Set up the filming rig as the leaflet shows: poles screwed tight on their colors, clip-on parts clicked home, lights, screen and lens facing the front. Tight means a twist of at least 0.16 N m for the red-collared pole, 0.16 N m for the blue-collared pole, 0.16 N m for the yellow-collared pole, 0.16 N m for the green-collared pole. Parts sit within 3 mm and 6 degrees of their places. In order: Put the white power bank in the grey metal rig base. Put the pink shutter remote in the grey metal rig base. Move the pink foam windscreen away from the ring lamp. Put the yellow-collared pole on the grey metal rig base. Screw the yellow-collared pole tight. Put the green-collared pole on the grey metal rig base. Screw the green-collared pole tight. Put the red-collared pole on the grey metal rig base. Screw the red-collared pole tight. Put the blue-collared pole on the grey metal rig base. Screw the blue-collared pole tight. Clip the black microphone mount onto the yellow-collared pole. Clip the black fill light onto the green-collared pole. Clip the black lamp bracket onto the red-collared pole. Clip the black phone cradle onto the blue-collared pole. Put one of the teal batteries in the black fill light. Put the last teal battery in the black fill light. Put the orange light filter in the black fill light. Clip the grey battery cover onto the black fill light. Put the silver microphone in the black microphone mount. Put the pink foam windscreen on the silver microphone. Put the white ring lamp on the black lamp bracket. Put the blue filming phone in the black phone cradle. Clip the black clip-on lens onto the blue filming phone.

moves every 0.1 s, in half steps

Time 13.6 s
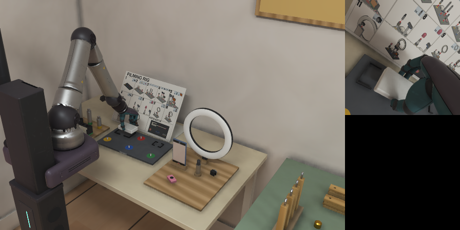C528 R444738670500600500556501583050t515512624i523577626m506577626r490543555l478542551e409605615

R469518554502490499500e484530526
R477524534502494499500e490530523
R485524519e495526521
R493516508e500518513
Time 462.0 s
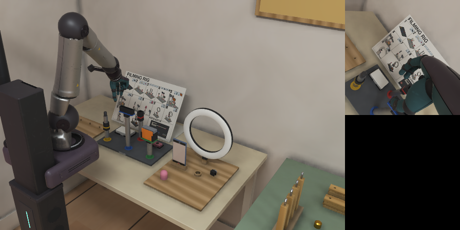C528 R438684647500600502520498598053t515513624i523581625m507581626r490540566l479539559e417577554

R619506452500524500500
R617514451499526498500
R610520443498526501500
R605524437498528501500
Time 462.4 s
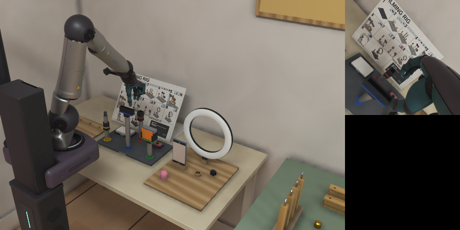C528 R458687639499600501534499594053t515513624i523581625m507581626r490540566l479539559e422578551

R595530426500528500500
R586532418499528498500
R573536406499526498500
R562538398497526499500
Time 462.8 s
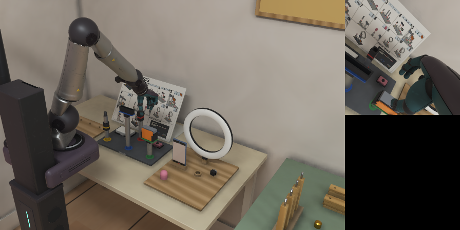C528 R473693624500600501549499587053t515513624i523581625m507581626r490540566l479539559e426579547

R555540393500524500500
R547542390500524500500
R543546388500522500500
R539550388498520501500
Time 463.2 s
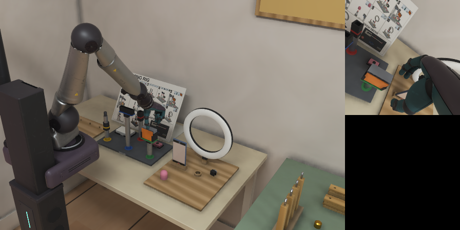C528 R481701606499600501561499579053t515513624i523581625m507581626r490540566l479539559e430582538

R538558390498520501500
R540566394498518501500
R541576405499516498500
R540584416499514498500
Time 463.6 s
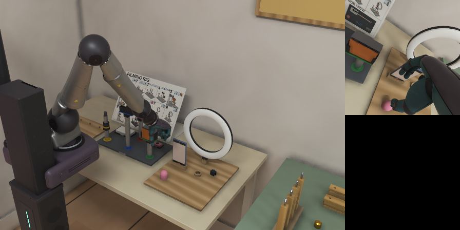C528 R487711590499600501568500573053t515513624i523581625m507581626r490540566l479539559e438588527

R536586434499510498500
R530586449498508501500
R521580467
R514572479
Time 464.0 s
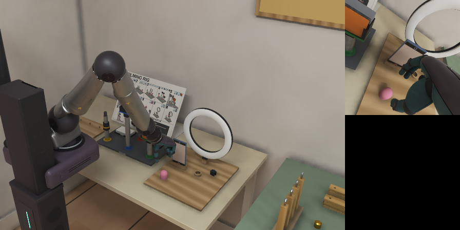C528 R493727579499600501572501569053t515513624i523581625m507581626r490540566l479539559e451599520

R508560489499502498500
R504548494
R499530498
hold
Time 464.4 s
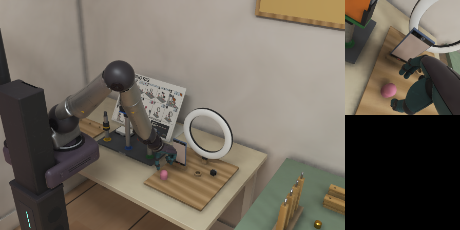C528 R494735578499600500573500569053t515513624i523581625m507581626r490540566l479539559e458606519

R497504499
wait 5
R498498501
hold
hold
R499510503
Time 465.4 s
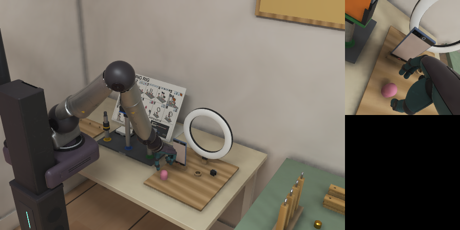C528 R494735578499600500573500569053t515513624i523581625m507581626r490540566l479539559e458606519

R499524503
R499538503
R499544503499502498500
R498546501
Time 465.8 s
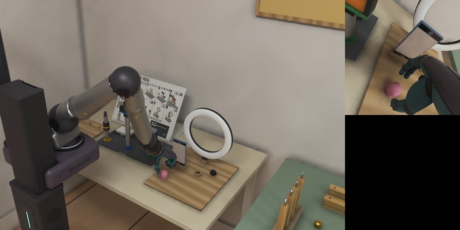C528 R494742579500600500573500568053t515513624i523581625m507581626r490540566l479539559e463611519

R498542501
R497536499500500500500
R499526498
R497516499
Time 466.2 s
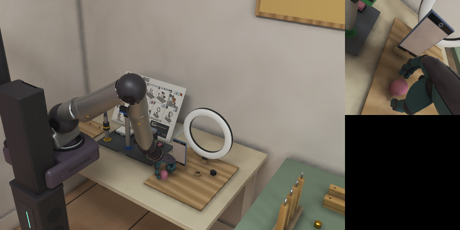C528 R494748579500600500573500568053t515513624i523581625m507581626r490540566l479539559e467617519

hold
hold
Rt500505500i500495501m500494500
hold
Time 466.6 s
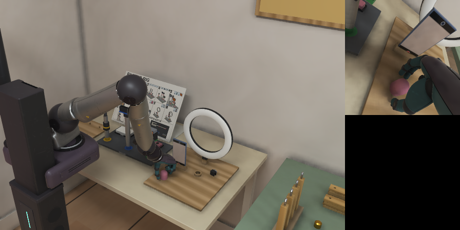C528 R494748579500600500573500568048t515515624i523579626m507577626r490540566l479539559e468618519

Rt500505500i500495500m500494500
Rt500504500i500494500m500494500
Rt500504500i500494500m500494500
Rt500504500i500495500m500494500
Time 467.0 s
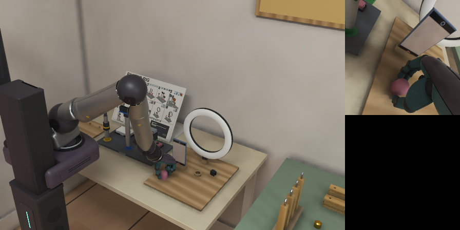C528 R494748579500600500573500568036t515520624i523571626m507570626r490540566l479539559e468618519

Rt500504500i500494500m500494500
Rt500504500i500494500m500494500
Rt500505500i500494500m500494500
Rt500500499i500494500m500499499
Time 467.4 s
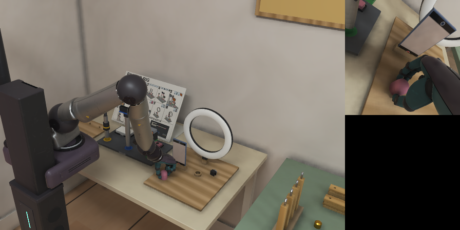C528 R494748579500600500573500568028t515522625i523565626m507565626r490540566l479539559e468618519

Rt500504499i500498499m500497498
Rt501511498i500496499m499494498r500500498l500500499
Rt501518497i499494498m499492498r500500497l501500497
Rt501514497i499495498m499494498
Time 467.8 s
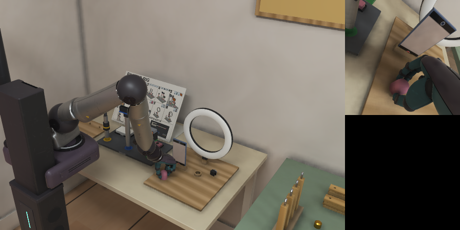C528 R494748579500600500573500568024t515525624i524564626m506564626r490540564l479539558e468618519

R498498501i499493498m500493497r500500497l501501497
R498494501r500500497
R498488501l500500498
R498480501r500500497l500500498
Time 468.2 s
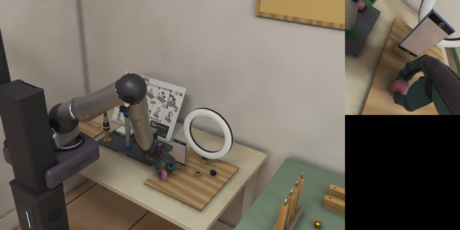C528 R494748579500600500573500568022t515526624i523563625m506563625r490540561l479540555e467617520

R497474499
R497470499r500501497l500501498
R499468498
R500470500
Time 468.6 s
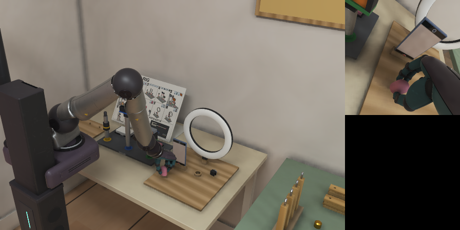C528 R494742579500600500573500568021t516526624i523562625m506562625r490541558l478541553e464613520

R500474500t500510498r500501498l500501498
hold
hold
Rr499502499
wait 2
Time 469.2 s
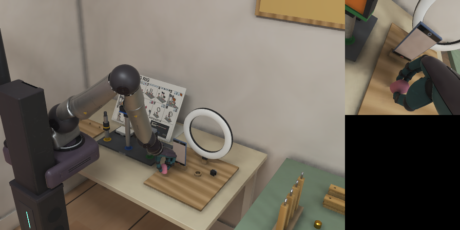C528 R494740579500600500573500568021t515527624i523562625m506562625r490542556l478541551e462610520

R498480501
R496460502
R495434503500498500500
R492418506
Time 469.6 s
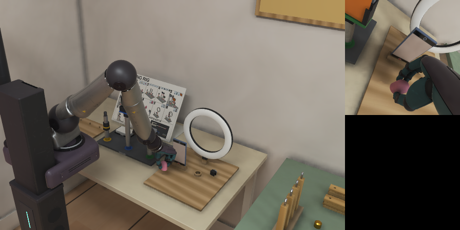C528 R494736579500600500573500568020t515527624i523562625m506562625r489543556l478542551e458605521

R487400514500496500500
R479388524500496500500
R472382537500494500500
R466384551500492500500t500512497
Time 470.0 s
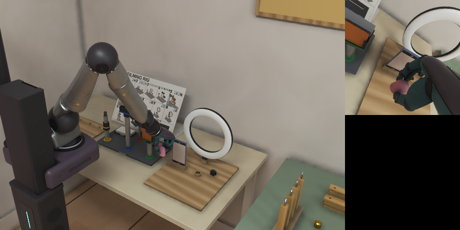C528 R491716583500600500571500570020t515527624i523562625m506562625r489543556l478542551e442591524

R461394565500490500500t500514497i499494498m500494498
R462404578500488500500t500515496i499493498m500493498
R459418591501484502500
R461428599501482502500t501516496i499491498m499491497
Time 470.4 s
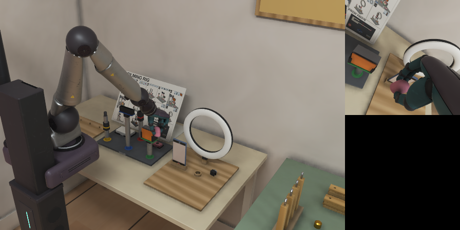C528 R485699596500600500566500575019t514528624i523562625m507562625r489543556l478542551e427582532

R459438604501480502500
R458446607502480499500t501514497i499493498
R452454608502478499500t501510497i499495498m500494498
R448460608502476499500
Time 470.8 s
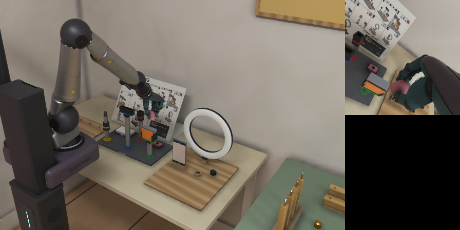C528 R478689614500600500557500582018t514527624i523561625m506561625r489543556l478542551e422579540

R441466604502476499500t501511497i500495498
R433472597500474500500
R422476589500474500500
R412480579500472500500
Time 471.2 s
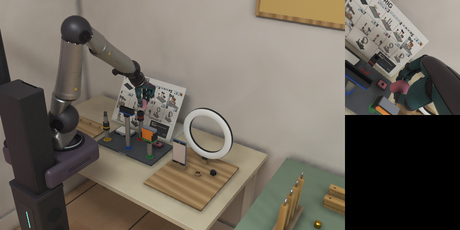C528 R467684632501600500544500590019t514527624i524561625m507561625r489543556l478542551e420578547

R402484568503472501500
R394488557503472501500
R388494549503474501500
R383500544500476500500
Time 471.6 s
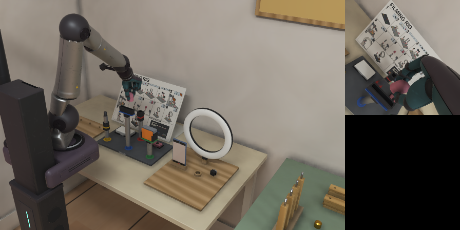C528 R449682643501600501528499596019t514527624i524561625m507561625r489543556l478542551e418577550

R382508543500478500500
R385516543500478500500t502511498m499494498
R396528542503480501500
R407538543501484502500e510508555
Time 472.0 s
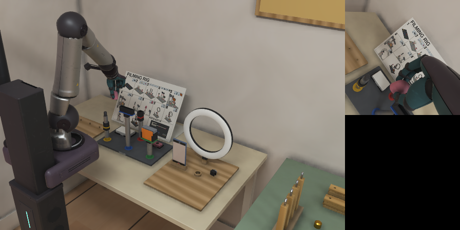C528 R432683650501600500517500599019t515527624i524561625m507561626r489543556l478542551e415577556

R425552538501488502500e509512570
R441562535500490500500e497514582
R459568526e487514583
R473566518502496499500t502513497
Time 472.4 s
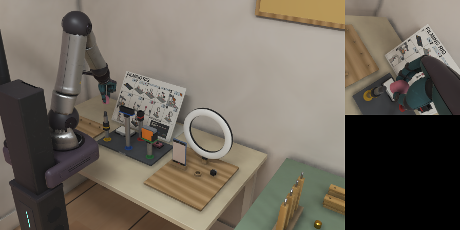C528 R419694658500600500509500600019t515527624i524561625m506561626r489543556l478542551e416579569

R485556510t502512497
R493544504502498499500
R499528498
hold
